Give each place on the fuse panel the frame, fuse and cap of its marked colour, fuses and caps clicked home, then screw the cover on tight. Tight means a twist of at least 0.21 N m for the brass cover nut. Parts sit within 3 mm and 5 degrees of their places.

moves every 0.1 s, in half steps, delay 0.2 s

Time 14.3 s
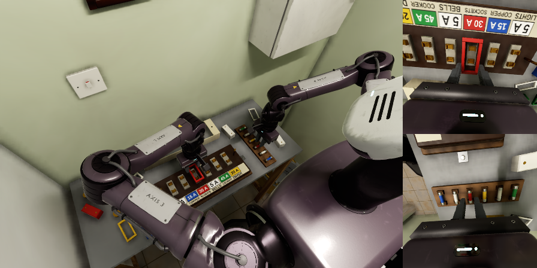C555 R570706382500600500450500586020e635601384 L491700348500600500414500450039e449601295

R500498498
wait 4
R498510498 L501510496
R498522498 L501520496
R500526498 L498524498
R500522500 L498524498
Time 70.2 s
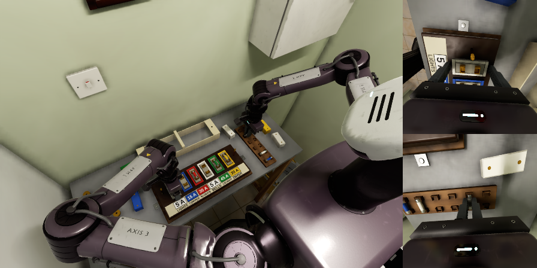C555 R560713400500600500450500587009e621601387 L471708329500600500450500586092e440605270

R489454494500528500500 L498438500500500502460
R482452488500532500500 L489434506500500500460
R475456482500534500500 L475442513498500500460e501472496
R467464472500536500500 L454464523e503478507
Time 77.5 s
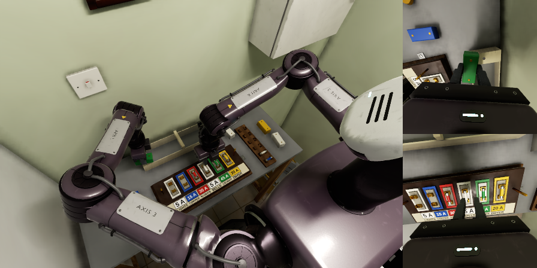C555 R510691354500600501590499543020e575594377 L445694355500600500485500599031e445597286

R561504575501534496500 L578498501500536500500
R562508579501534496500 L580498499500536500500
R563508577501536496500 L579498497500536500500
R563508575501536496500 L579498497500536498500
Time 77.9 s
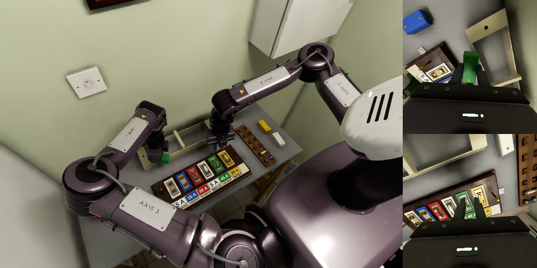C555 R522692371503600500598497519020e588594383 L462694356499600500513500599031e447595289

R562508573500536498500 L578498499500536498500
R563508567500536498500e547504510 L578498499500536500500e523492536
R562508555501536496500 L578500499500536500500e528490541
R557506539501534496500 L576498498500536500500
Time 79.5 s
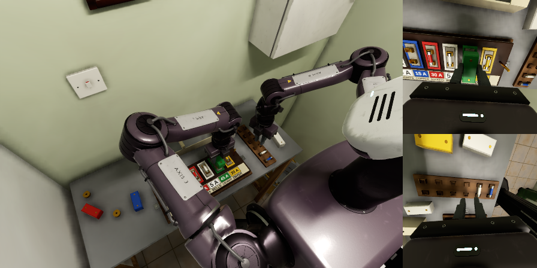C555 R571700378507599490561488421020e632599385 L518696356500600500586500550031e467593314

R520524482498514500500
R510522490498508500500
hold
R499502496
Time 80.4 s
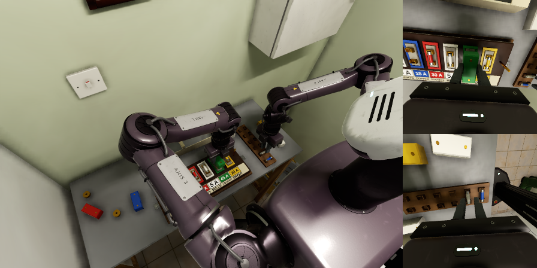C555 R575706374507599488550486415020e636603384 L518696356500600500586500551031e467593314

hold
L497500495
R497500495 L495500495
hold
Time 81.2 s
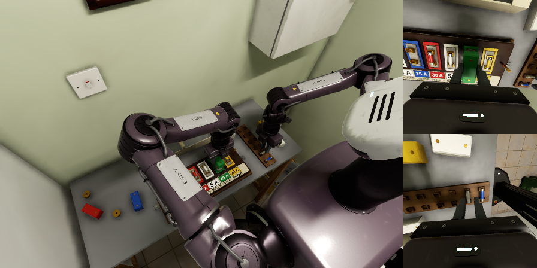C555 R575706373507599488550486415020e635603384 L518696356500600500586500551031e467593314

hold
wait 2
R498510498 L498504498
R501522496 L498508498
R501526496 L498510498
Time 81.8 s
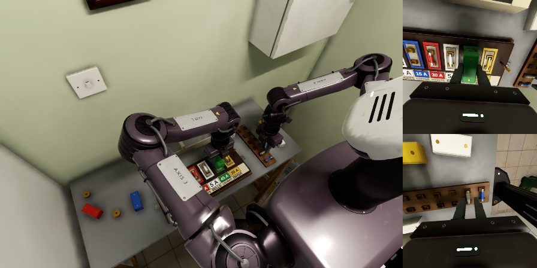C555 R575706373507599488550486415020e635603384 L518696356500600500586500551031e467594314

R498524498e485506505 L498508498
R498518498 L501508496
R498510498 L501508496
R501506496 L500508498
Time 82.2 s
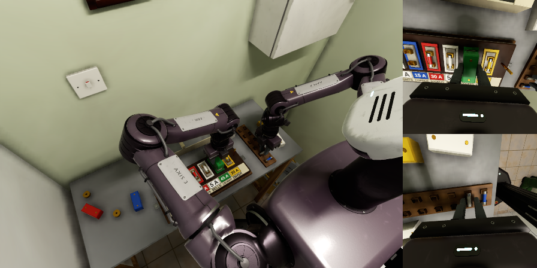C555 R575712373507599488550486415020e633605385 L517699356500600500586500551031e467595315

R500502498 L498506498
R500500498 L498504498
R500498498502500500480 L498504498
hold
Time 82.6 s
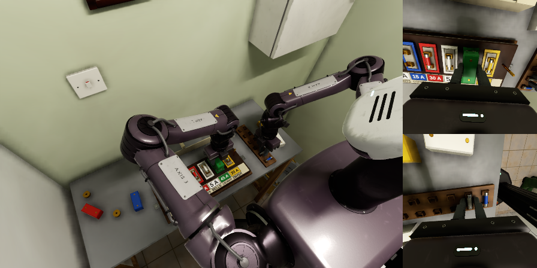C555 R575713373507599488550486415020e633606385 L517701356500600500586500551031e467596315

R498498498 L501502496
hold
L498502498
L498508498
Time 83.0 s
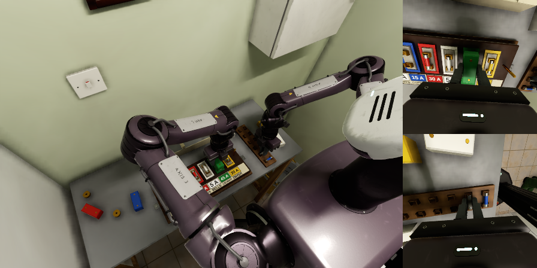C555 R575713373507599488550487415009e633606385 L518702356500600500586500551031e467596315

L499516496
L499520496
L499524496
L499526496
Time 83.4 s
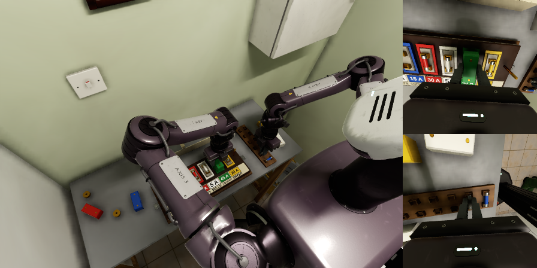C555 R575713373507599488550487415009e633606385 L518703356500600500586500551031e467598315

L499524496
L499514496
L499506496
L499500496
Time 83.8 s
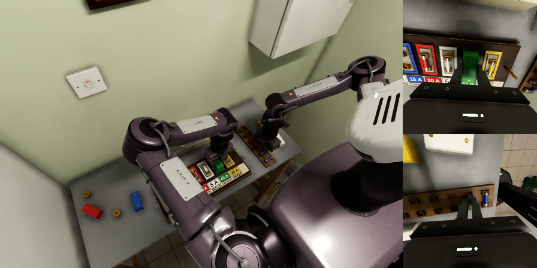C555 R575713373507599489550487415009e633606385 L518703356500600500586500551031e467598315

L499494496
hold
hold
L501498496500500500510
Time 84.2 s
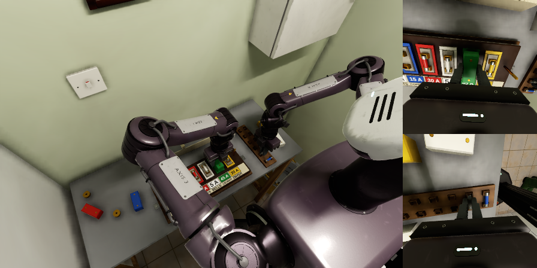C555 R575713373507599488550486415009e633606385 L517703356500600500586500551031e467598315

R501498496500500500500 L501502496
R501488496
R500476498
R498454498
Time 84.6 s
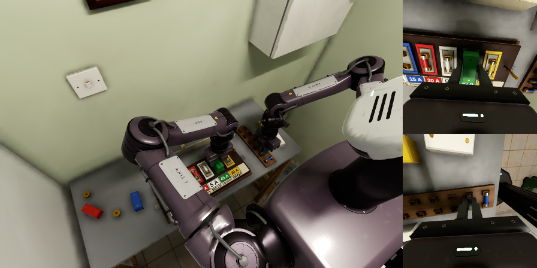C555 R575712373507599488550486415009e634605385 L518704356500600500586500551041e467598315

R497436495 L498498498
R487430493502494500500 L498488498
R476434487502488500500 L498474498
R458448478502482500500e461470510 L498454498
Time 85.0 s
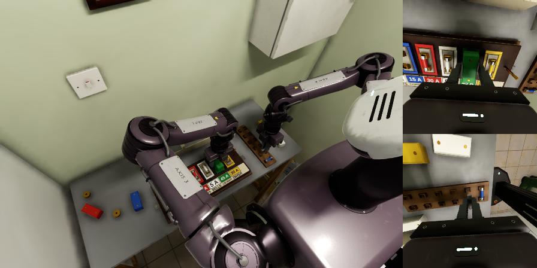C555 R574700373506599489552487415009e636600384 L518703356500600500586500551041e467597315

R446468476504478501500e440468511 L499442496e496462491
R463484484504486501500e461488510 L497458497
Re493516505
R500500498500498502500e506528501 L502498498498500500540
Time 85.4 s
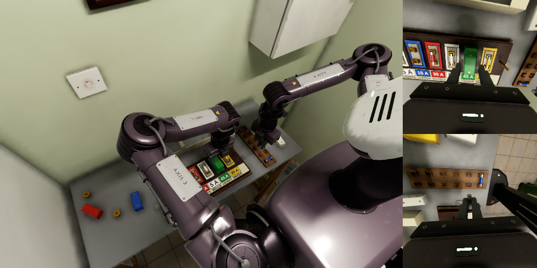C555 R565692369507599492562490423009e627595386 L517693356500600501586500551041e466591313

R478498489502488502500e478518507 L493480494500504500540
R442496475503474505500e432504510 L478456489500506500540
R418494464505466505500 L451456479500510500540
R411492460507464506500 L427474468500514500540
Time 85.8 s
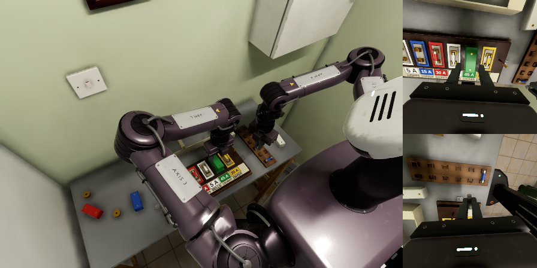C555 R559692367506600494570492429009e622599387 L516688355500600500587500548041e464588310

R412492462507464508500 L414490465500516498533
R418494464505464507500 L406504461500520500500e451492434
R420494464505464507500 L404510461500522500500e457496433
R418494464504464509500 L402510460500520500500e462498430
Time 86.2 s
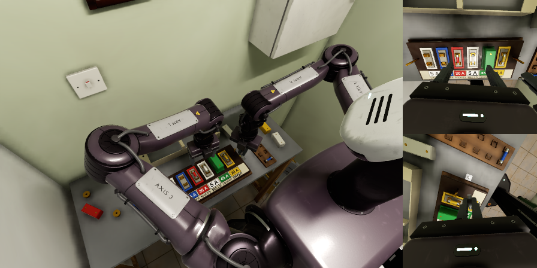C555 R540690359502600499587498451009e602597387 L497685348500600500593500537081e454585296

R418494464502466509500 L400510460500520500500e466504429
R418494464502464509500 L400510460500522502500
R418494464502464509500 L400510460500522502500
R420494464502464509500 L402508462500520500500e474528431
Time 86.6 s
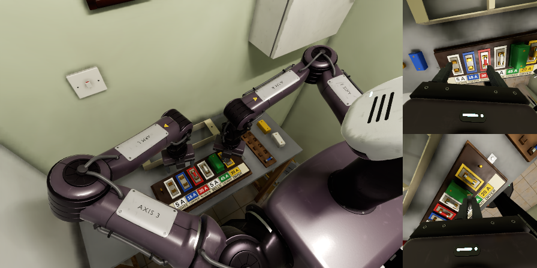C555 R521689351496600501597504477009e585596383 L474688339500600500598500521082e445586279

R420492464500464508500 L402510460500520500500
R420492464500466510500 L402510460500522502500
R420494464500466510500e445494463 L402508462500522502500e490526451
R420494462498464508500 L404508462500522502500
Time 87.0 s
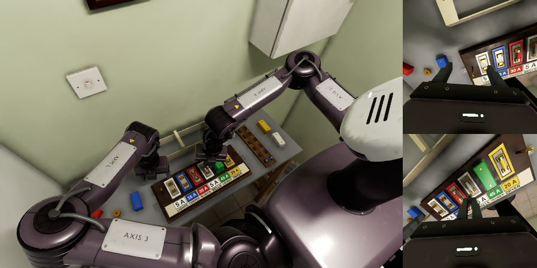C555 R502688343490599500599510505009e571596376 L451690330501600500600499505082e441590263

R420492462498464508500 L402510460500522502500
R420492462498464510500 L402508462500522500500e496522471
R426496465498466510500 L404508462500522500500
R435502469498470508500 L404510461500520502500
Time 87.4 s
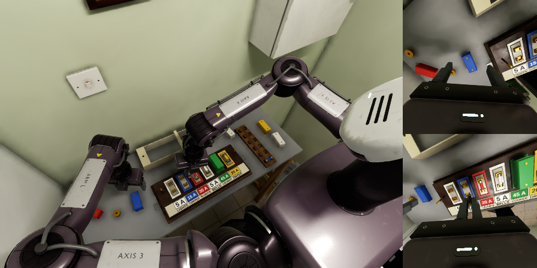C555 R483687334485599495593516532009e559595366 L429693322501600500599499489082e440596254

R452516475499478506500 L404508462500520502500
R467528483499484504500 L404508461500522502500e498514510
R482536490497492503500e483540484 L412512464502520502500e497518514
R497540497e491550494 L423518469500518502500e497522522
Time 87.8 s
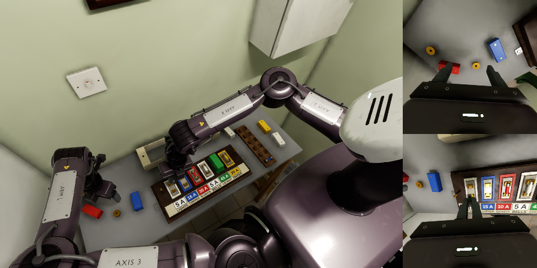C555 R471691329482598491585520548009e551598357 L407695313500600500596500473082e439599252

R504534501e496544499 L443526479500514502500
R504522501502500500500e493532494 L466534486500508500500
R504510499 L484532490
L495524495
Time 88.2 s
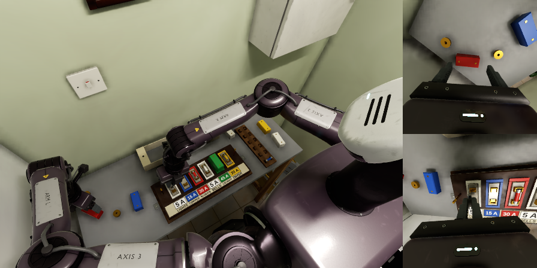C555 R470698329482598490585521549009e551607358 L393702308501600500593499463082e439603256

R504498499500500500500 L502514498
hold
hold
L504496499
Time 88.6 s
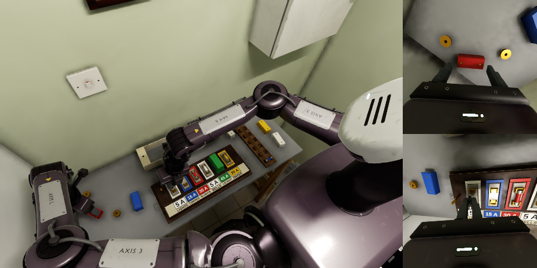C555 R470699328482598490585521549009e551608357 L392706308500600500593500463082e439605258

hold
R504498499
R508498500
hold
hold
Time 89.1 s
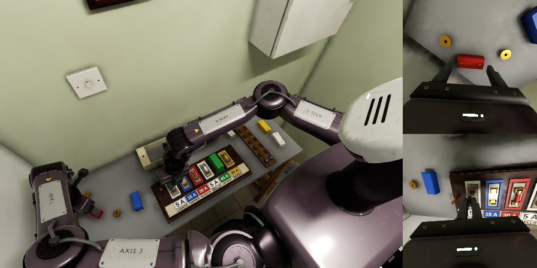C555 R471699328482598490585521549009e551607358 L392706308500600500593500463082e439605258

hold
hold
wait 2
R502504500 L504514499500502500500
R502512500 L504528499
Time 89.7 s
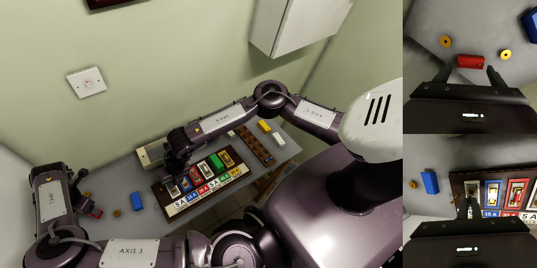C555 R471699328482598490585521549009e551607358 L392706308500600500593500463082e439604258

R502516498 L502532498
R502514498 L500528498
R504512499 L502520498
R504508499 L504510499
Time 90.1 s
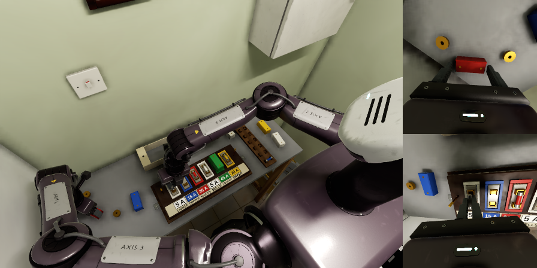C555 R470702328482598490585521549009e551609357 L392713308501600500593499462082e439607260

Re499520496
Re504534499
R504500501e501540496
Re501538494 L504498499500500502479
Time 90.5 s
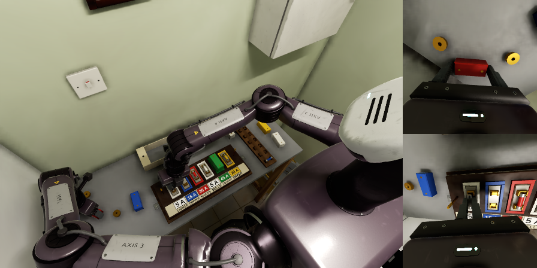C555 R470703328482598490585521549009e551614358 L392714308500600500593500462082e439608261

R504500499
R504502499
R504508499 L502496498
R504514499
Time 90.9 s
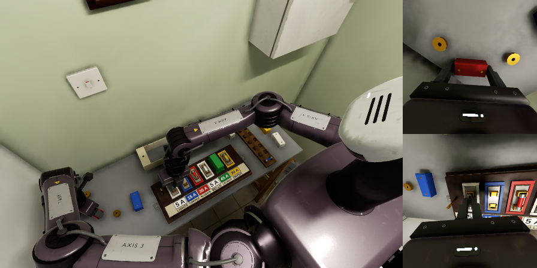C555 R471704329482598490585521549009e552618358 L392714308500600500593500462071e439608260

R502518498
R502524498
R502522498
hold
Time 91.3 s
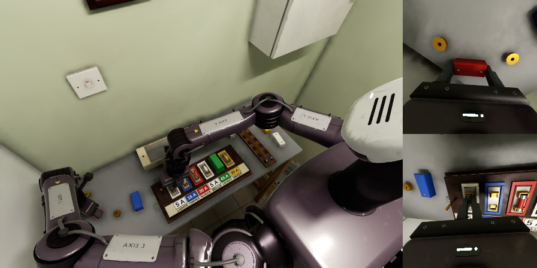C555 R471705329481598490585521549009e552619357 L392714308500600500593500462071e439608261

R504512499
R504504499
R504500499
R502496498
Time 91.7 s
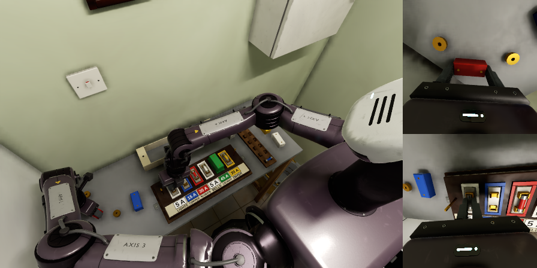C555 R471705329482598490585521549009e552619357 L392715308500600500593500462071e439608261

hold
hold
hold
hold
L506496499
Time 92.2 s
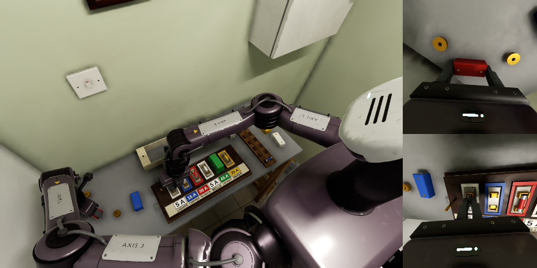C555 R471705329482598490585520549009e552619357 L392714308500600500593500462071e439608260

L508494500
hold
hold
R502496498500500500511
R502498498
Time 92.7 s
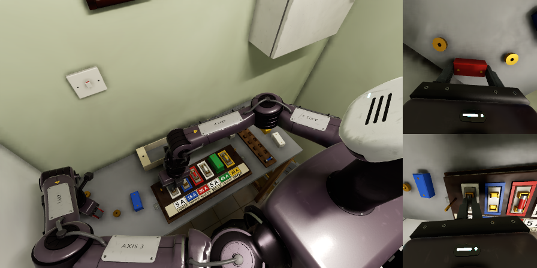C555 R471705329482598490585520549009e552619357 L392714308500600500593500462071e439608260

R502500498
hold
L502496498
L504486499
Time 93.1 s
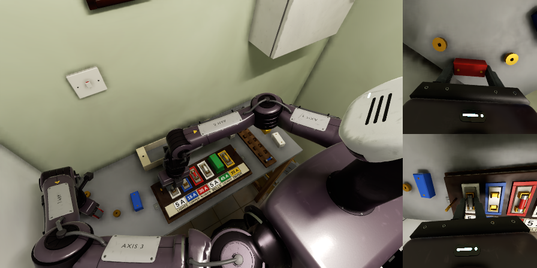C555 R470705328482598490585520549020e551619357 L392714308500600500593500462071e439608260

L504470499
R506488499 L506452501
R504474499 L510436508500502500500
R504452499 L522438523500506500500
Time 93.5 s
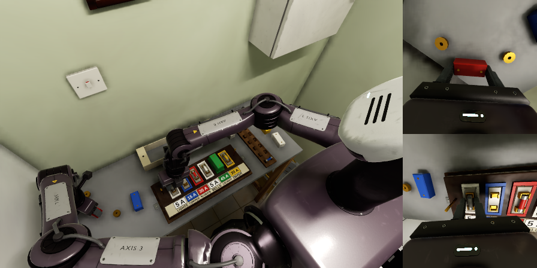C555 R470705328482598490585520549020e552619357 L393708308500600500593500462071e439605258

R508436500500498502500 L533450538500508500500
R517432506500494502500 L546466553500510500500
R531440509500488500500e513454523 L557478566500514500500
R548460513500482500500e527444535 L569486566500516500500
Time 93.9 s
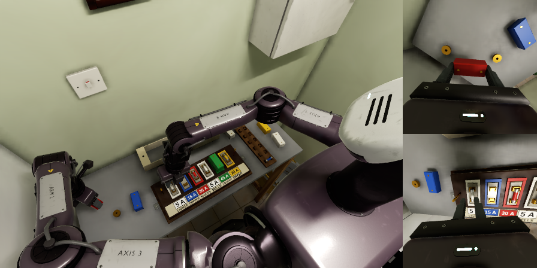C555 R472692329482598490583521551020e554613361 L399698316500600500590500457071e439601259

R568480519498474500500e543460544 L579490560500518500500
R583496524498468500500 L585490551500518500500
R591508526500464500500 L591492544500516500500
R592510526500462500500 L595490541500518498500
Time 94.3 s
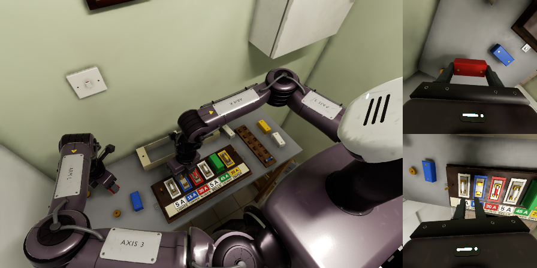C555 R485687333484598486572521566020e564604371 L415696330499600500584500445071e439600265

R592510526498462500500 L594492537500518498500
R592512526498462500500 L597492534500518500500
R592512526500462500500 L598492530500518500500
R594512529500464500500 L599490524500518500500e508490537
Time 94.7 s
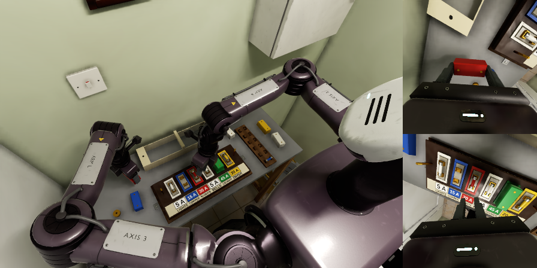C555 R505690340488598481550522584020e580604381 L436694339500600500575500434071e440599270

R594512529498464498500 L599490518500516500500
R592510528498462498500 L600492512500516500500
R592510528500462500500 L601494506500516498500
R592510528500464500500 L600492500500516498500
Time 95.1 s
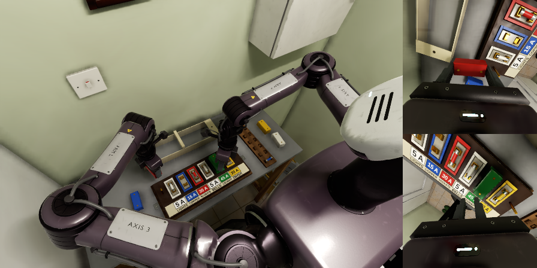C555 R526692346494597478524522594020e596602386 L458693344499600500566500425071e442598276

R592512526498462500500e568486507 L601492496500514500500
R592512528498462500500 L600492493500514500500e520484547
R594510531500462500500 L596496492500514500500e526472551
R594510529500462500500 L581506493500512500500
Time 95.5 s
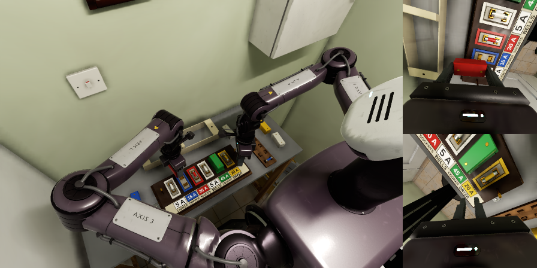C555 R546695353500597477496523597020e612600388 L480691343500600500557500418071e445596284

R592512528500464500500 L563516493500510500500
R590512528500464498500 L540520494500506498500
R584514527500464498500 L521518496
R573520522498468498500 L507510495
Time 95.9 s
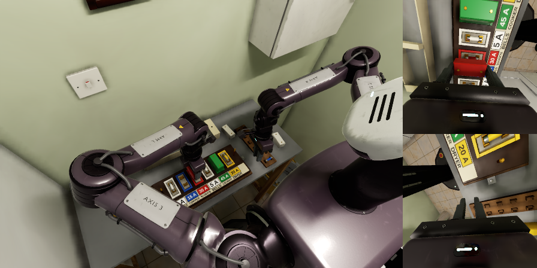C555 R567698360507597478469523592020e627599386 L494694343500600500551500414071e449595292

R557524519500476498500 L500502498
R538526512500484500500
R521524505500490500500
R508514500
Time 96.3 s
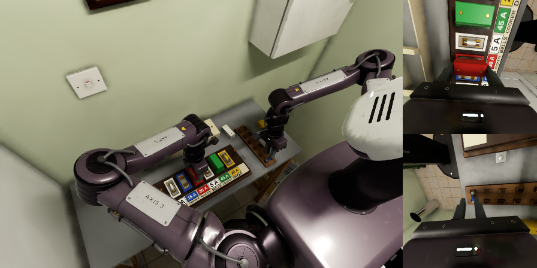C555 R579703364511597479452524585020e636600384 L495696342500600500551500414071e449596293

R502504498
hold
hold
hold
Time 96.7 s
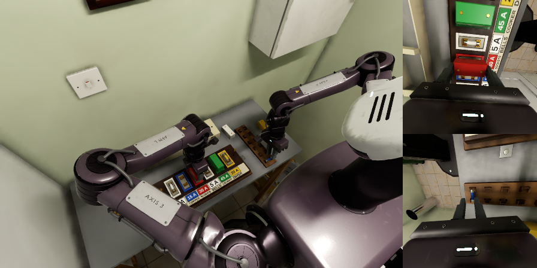C555 R581705365512597479451524584020e636601384 L495696342500600500551500414071e449596293

hold
R497498497 L498500498
hold
L498500498
R499500496
hold
